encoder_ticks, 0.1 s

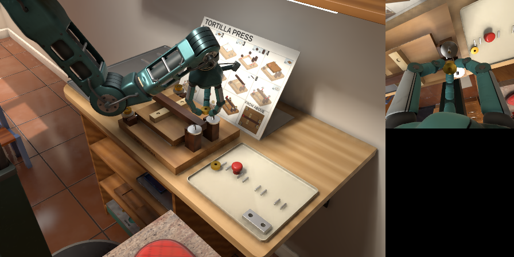R joints 42 22 104 42 -109 122, 451 -225 152, 0 0 -100, -81 -58 0, 24, tips 0 -20 152, 18 10 152, -17 10 152. Torso joints 788. Base. Camera -172 -780 723, 57 55 -61, 69 -72 -1
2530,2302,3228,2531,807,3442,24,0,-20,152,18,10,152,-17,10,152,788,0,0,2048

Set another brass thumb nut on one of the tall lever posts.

2528,2300,3223,2530,815,3438,9,0,-11,148,6,4,146,-4,3,146,788,0,0,2048
